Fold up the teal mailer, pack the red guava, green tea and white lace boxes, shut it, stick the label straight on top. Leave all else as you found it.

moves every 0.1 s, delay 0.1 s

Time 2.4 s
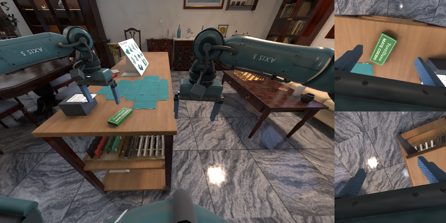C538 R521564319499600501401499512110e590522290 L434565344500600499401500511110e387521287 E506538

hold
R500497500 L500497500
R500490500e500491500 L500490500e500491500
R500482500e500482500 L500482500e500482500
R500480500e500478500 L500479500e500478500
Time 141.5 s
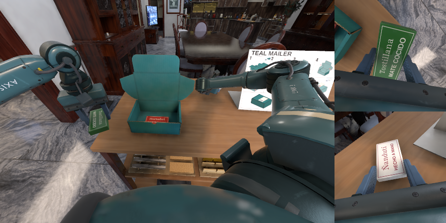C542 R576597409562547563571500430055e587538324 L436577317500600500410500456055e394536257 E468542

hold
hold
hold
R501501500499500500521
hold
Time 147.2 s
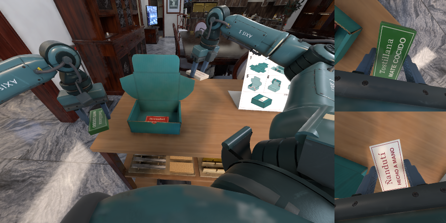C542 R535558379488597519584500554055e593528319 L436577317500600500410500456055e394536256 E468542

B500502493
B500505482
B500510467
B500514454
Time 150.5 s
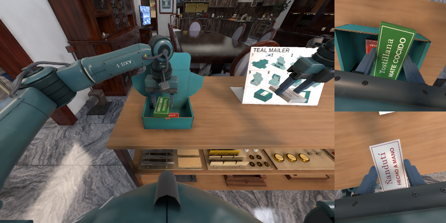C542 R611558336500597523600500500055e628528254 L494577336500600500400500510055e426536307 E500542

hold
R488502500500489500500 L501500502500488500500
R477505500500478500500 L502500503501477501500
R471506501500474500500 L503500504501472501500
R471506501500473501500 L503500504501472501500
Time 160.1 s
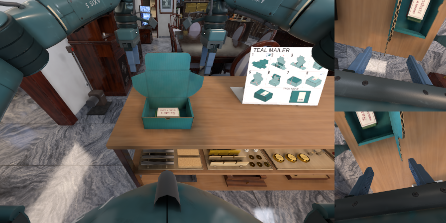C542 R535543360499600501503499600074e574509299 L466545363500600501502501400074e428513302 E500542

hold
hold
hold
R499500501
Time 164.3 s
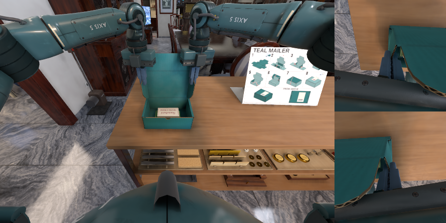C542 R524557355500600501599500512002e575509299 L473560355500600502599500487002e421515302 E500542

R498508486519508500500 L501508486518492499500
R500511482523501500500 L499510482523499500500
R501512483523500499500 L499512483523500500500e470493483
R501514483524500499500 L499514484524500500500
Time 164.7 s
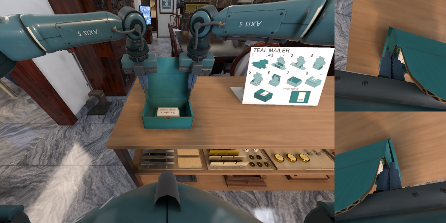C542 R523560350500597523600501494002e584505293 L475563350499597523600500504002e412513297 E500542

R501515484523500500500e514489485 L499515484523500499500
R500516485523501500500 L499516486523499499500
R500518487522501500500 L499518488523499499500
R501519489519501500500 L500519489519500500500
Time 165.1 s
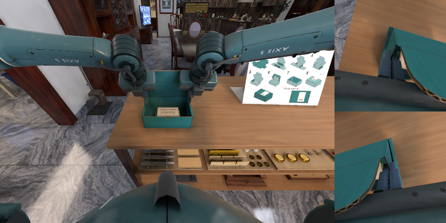C542 R523566343500583555600503496002e590500287 L475569343500583555600498504002e404512292 E500542

R501520491515500500500 L500521490515500500500
R500521493513500500500 L500521493514500499500
R500522494511501500500 L500522494512500499500
R500516496505501500500e492508509 L500517496505500500500
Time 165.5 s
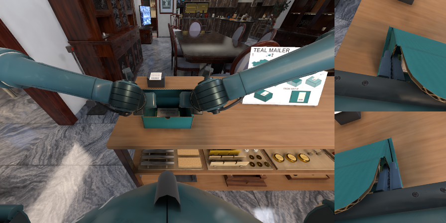C542 R523573339500565576600504497002e588503290 L475576340500565576600496503002e404516295 E500542

R500510498499500500500e496502503
hold
R500505499
R500500501500500500500
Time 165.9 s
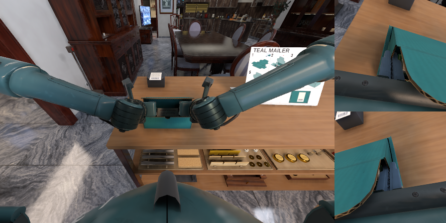C542 R523576338500559581600504497002e586505292 L475579339500558581600496503002e405519296 E500542

hold
R500500501
hold
R500500501500500500534
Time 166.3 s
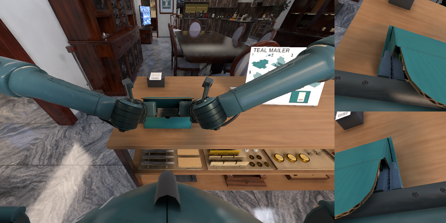C542 R523576338500558581600504497002e586505292 L475579339500559581600496503002e405519296 E500542

hold
hold
hold
hold
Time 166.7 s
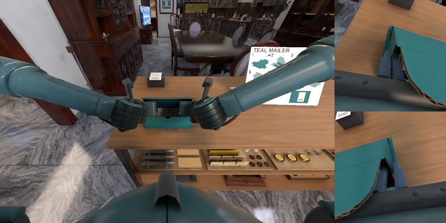C542 R523576338500558581600504497019e586505292 L475579339500559581600496503002e405519296 E500542

hold
R500500499499500500500
R503491485494500503500
R506479469491499507500e528486475
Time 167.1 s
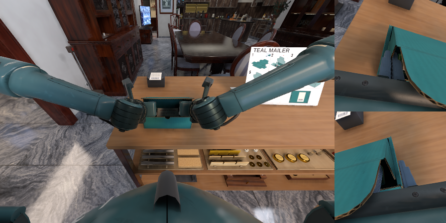C542 R523576338500559581600504497036e586505292 L475579339500559581600496503002e405519296 E500542

R511478470488497514500e548494463
R516486482486496520500e562513457
R520491492483495525500e568528450 L500505499
R520493495483495526500e558534450
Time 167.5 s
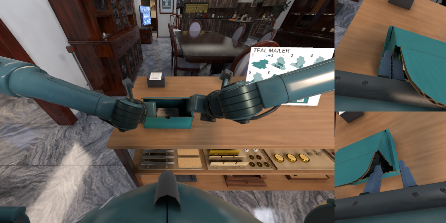C542 R527569328486570570598522498036e604504278 L475579339500559581600496503002e405519296 E500542

R519493497484495525500
R518493497484495525500
R514492497484495525500
R509493497483495525500
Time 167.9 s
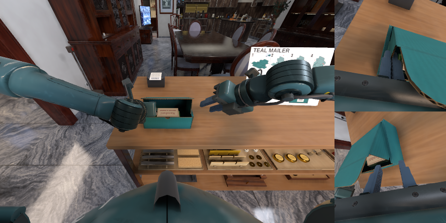C542 R535566326454573551583555496036e624519259 L475579339500559581600496503002e405519296 E500542

R503495498483495524500
R500495499483495525500
R497494499484495525500
R496494499484495525500
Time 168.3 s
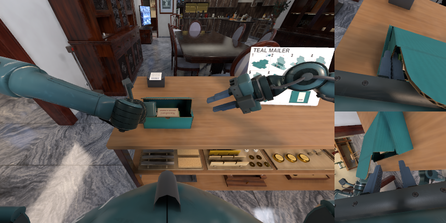C542 R538563325427561530559579485036e629529253 L475579339500559581600496503002e405519296 E500542

R494494499483495525500
R494494499483495525500
R493494500484495525500
R492493500484495525500
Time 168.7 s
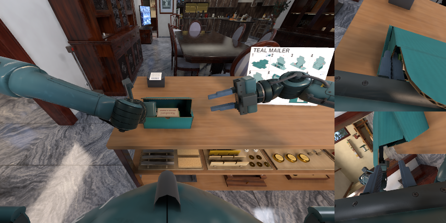C542 R536560325407536512530590468036e629535256 L475579339500559581600496503002e405519296 E500542

R485493501485496523500
R477494501486496521500
R481497501491498513500
R491499500
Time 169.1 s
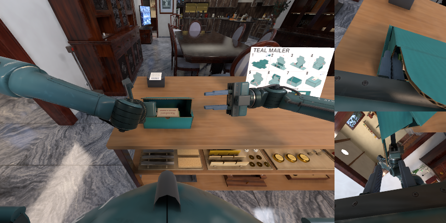C542 R530558325400505501503586450036e626540263 L475579339500559581600496503002e405519296 E500542

R499499500500500501500
R500500500
Re500497501
hold
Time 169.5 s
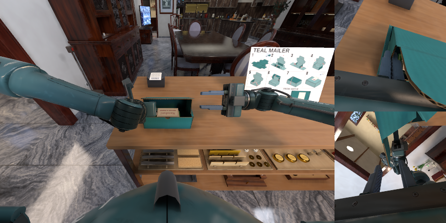C542 R528557325400500501499585447036e625541265 L475579339500559581600496503002e405519296 E500542

hold
hold
hold
R488498502499500500484
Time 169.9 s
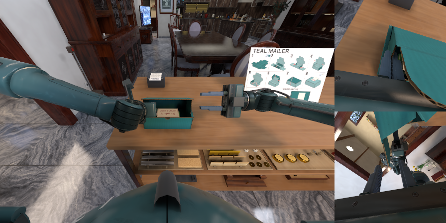C542 R528558325400500501500585447036e625541265 L475580339500559581600496503002e405519296 E500542

R476496504
R473497504499500500500
R479499502
R488500501
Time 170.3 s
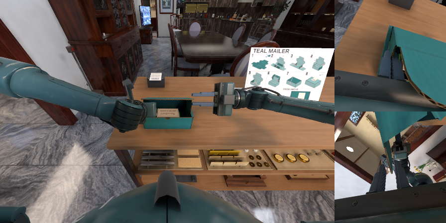C542 R519557326400500501500584446020e623541270 L475579339500559581600496503002e405519296 E500542

hold
R500500500
R500500500
R500500500500500500480 L500505499496500500540
L500503496496500500540
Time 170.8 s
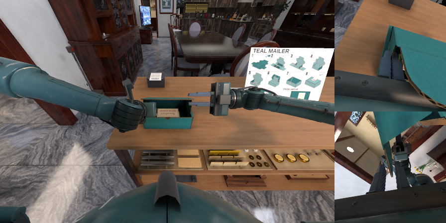C542 R517557326400500501499584446020e622542271 L475579339500559581600496503002e405519296 E500542

L499500493496500500540
L500494491498501500540
R500500500 L499490488499501501540
L492482482497506503540
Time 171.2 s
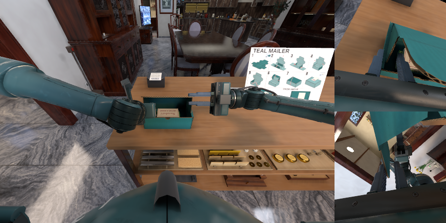C542 R517557326400500501499584446013e622542271 L475579335501561579600496502033e405519296 E500542

L483475477494512506540
L473476482491518510540
L468483492489522512540
L466486497489524512536
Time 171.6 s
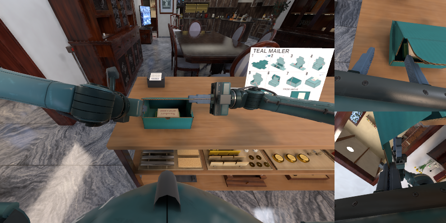C542 R517557326400500501499584446002e622542271 L467570328508569572598506483069e392513285 E500542

L466486498489524512500
L473485499489524512500
R500501500502500499500 L481484502488525512500
R500505498512500499500 L493484506488525513500e505490500
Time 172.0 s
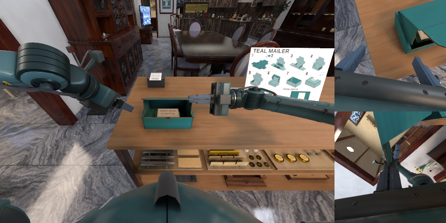C542 R517557326400500501499584446002e622542271 L454563327519581555585515449101e377516267 E500542

R500508497523500500500e501506498 L502483509489525513500e515483512
R500511497529500500500 L510482512489525513500
R500511498531500499500 L512482513489525512500
R500511499531500499500 L513483513488524512500
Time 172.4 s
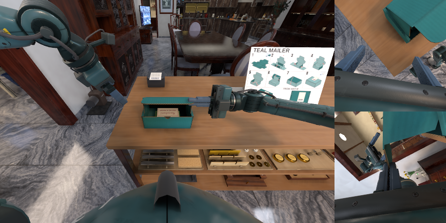C542 R517559325400500500499597476002e622543271 L455555332519592534558517420101e381510270 E500542

R500511500532500499500 L515483513489524512500
R500511501532500499500 L526485512490523512500
R500511503531501499500 L537490511491521511500
R500511504531501500500e498507502 L549495508492517508500
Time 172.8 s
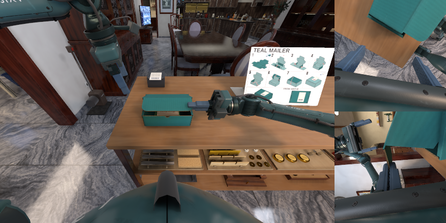C542 R517564325400500500500598520002e622549270 L464548337511599513525510404101e396504283 E500542

R500510505531500500500e497508502 L556501505494513506500e559492527
R500509506531500499500 L559503504496511505500e560495522
R500509508531500499500 L558506503496510505500e560500518
R500508509532500500500 L546522502497507503500
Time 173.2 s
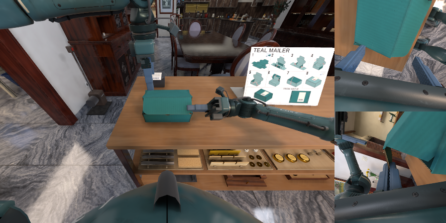C542 R517568327400500501500580560002e621552271 L487548339503600503505503400101e421501294 E500542

R500507509530500500500 L530539502498505502500
R499504506519501499500 L513546502
L504542501
L500534500
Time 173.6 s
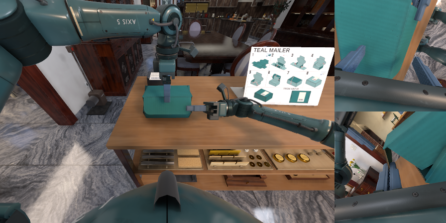C542 R517570330400500501501557582002e619557272 L498563340500600500499500400101e435507300 E500542

R500500500501500500500 L500526500
L499522498
R500499498 L498516500
L499507500
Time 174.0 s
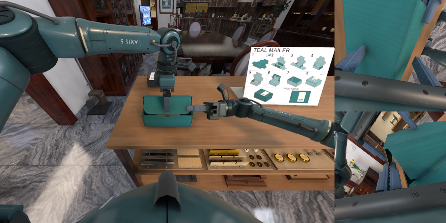C542 R517571330400500501501557582002e619557272 L498573340500600501499501400101e433511302 E500542

hold
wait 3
R500498499
hold
hold
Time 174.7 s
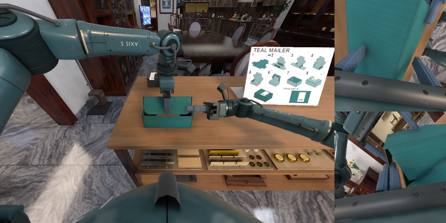C542 R517571330400500502501557582002e619557272 L498574340500600501499501400101e433512302 E500542

hold
R502498499499499500510
R505498498498499500500
R514500500498500500500
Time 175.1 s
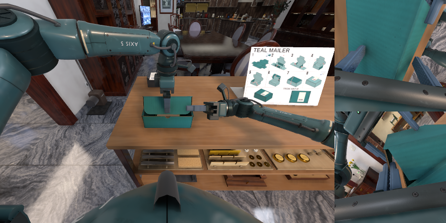C542 R517570330400500501501557582006e619556272 L498574340500600501499501400101e433512302 E500542

R521502501501500499500
R521504506510499497500
R515507511520498495500
R507509514526497493500e496498507
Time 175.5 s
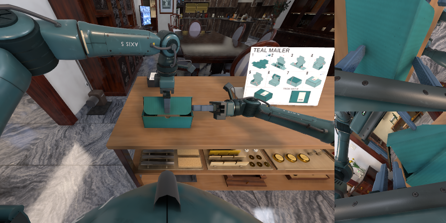C542 R524570331400502501501554584012e621555269 L498574340500600501499501400101e433512303 E500542

R502509515529497492500e494498510
R499509516530497491500e493499511
R498510516528498492500e493501510
R496511510518499495500
